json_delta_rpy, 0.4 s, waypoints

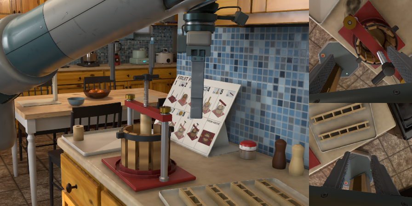R 453 -346 287, 0 0 -100, -63 -78 0, 44. L 532 103 311, -1 0 -100, 78 -63 -1, 115. Base. Camera -26 -955 443, 51 84 -18, 85 -52 1

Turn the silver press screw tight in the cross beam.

{"right": {"position": {"x": 0.4, "y": -0.8, "z": -0.4}, "rotation": {"roll": 0.1, "pitch": 0.0, "yaw": 0.0}}, "left": {"position": {"x": -26.2, "y": -53.9, "z": -1.8}, "rotation": {"roll": 0.0, "pitch": -0.5, "yaw": -1.9}}, "base": {"forward": 0.1, "left": 0.0, "turn_left": 0.0}}
